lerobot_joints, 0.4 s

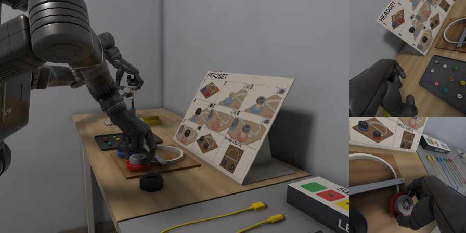R joints 123 26 -118 121 69 -86 128, 464 -118 42, -1 0 -100, 84 -54 -1, 50, tips 15 14 125, 23 79 125, 6 79 125, -10 40 65, -22 40 58. L joints 81 70 -42 127 81 -89 36, 436 273 180, 0 0 -100, -96 27 0, 26, tips 16 -19 106, 16 -75 107, 6 -44 74, -10 -40 66, -22 -39 60. Torso joints 182. Base. Camera 461 -853 315, 14 97 -21, 99 -14 0
{"right_j1.pos": 122.5, "right_j2.pos": 25.8, "right_j3.pos": -118.0, "right_j4.pos": 121.1, "right_j5.pos": 69.0, "right_j6.pos": -86.4, "right_j7.pos": 128.3, "right_grip.pos": 52, "right_thumb_x.pos": 15.1, "right_thumb_y.pos": 14.0, "right_thumb_z.pos": 124.6, "right_index_x.pos": 23.4, "right_index_y.pos": 79.3, "right_index_z.pos": 125.4, "right_middle_x.pos": 6.0, "right_middle_y.pos": 79.4, "right_middle_z.pos": 125.2, "right_ring_x.pos": -9.8, "right_ring_y.pos": 40.5, "right_ring_z.pos": 65.2, "right_little_x.pos": -21.8, "right_little_y.pos": 40.0, "right_little_z.pos": 57.8, "left_j1.pos": 81.1, "left_j2.pos": 70.0, "left_j3.pos": -41.9, "left_j4.pos": 126.5, "left_j5.pos": 80.6, "left_j6.pos": -88.9, "left_j7.pos": 35.6, "left_grip.pos": 27, "left_thumb_x.pos": 15.9, "left_thumb_y.pos": -18.9, "left_thumb_z.pos": 105.9, "left_index_x.pos": 16.2, "left_index_y.pos": -75.3, "left_index_z.pos": 107.4, "left_middle_x.pos": 6.1, "left_middle_y.pos": -43.7, "left_middle_z.pos": 73.8, "left_ring_x.pos": -10.1, "left_ring_y.pos": -40.2, "left_ring_z.pos": 66.0, "left_little_x.pos": -21.7, "left_little_y.pos": -39.5, "left_little_z.pos": 59.5, "t1.pos": 182.4, "forward.pos": 0.0, "left.pos": 0.0, "turn_left.pos": 0.0}

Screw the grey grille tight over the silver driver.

{"right_j1.pos": 126.4, "right_j2.pos": 42.7, "right_j3.pos": -124.4, "right_j4.pos": 126.8, "right_j5.pos": 57.7, "right_j6.pos": -51.7, "right_j7.pos": 77.6, "right_grip.pos": 52, "right_thumb_x.pos": 14.9, "right_thumb_y.pos": 14.3, "right_thumb_z.pos": 124.5, "right_index_x.pos": 23.4, "right_index_y.pos": 79.2, "right_index_z.pos": 125.4, "right_middle_x.pos": 6.0, "right_middle_y.pos": 79.3, "right_middle_z.pos": 125.2, "right_ring_x.pos": -9.7, "right_ring_y.pos": 40.4, "right_ring_z.pos": 65.7, "right_little_x.pos": -20.8, "right_little_y.pos": 39.0, "right_little_z.pos": 59.6, "left_j1.pos": 81.1, "left_j2.pos": 70.1, "left_j3.pos": -41.9, "left_j4.pos": 126.4, "left_j5.pos": 80.6, "left_j6.pos": -88.9, "left_j7.pos": 35.5, "left_grip.pos": 27, "left_thumb_x.pos": 15.4, "left_thumb_y.pos": -18.9, "left_thumb_z.pos": 105.8, "left_index_x.pos": 16.0, "left_index_y.pos": -75.9, "left_index_z.pos": 107.4, "left_middle_x.pos": 6.1, "left_middle_y.pos": -44.1, "left_middle_z.pos": 73.5, "left_ring_x.pos": -10.1, "left_ring_y.pos": -40.3, "left_ring_z.pos": 66.0, "left_little_x.pos": -21.6, "left_little_y.pos": -38.8, "left_little_z.pos": 59.7, "t1.pos": 182.3, "forward.pos": 0.1, "left.pos": 0.0, "turn_left.pos": 0.0}
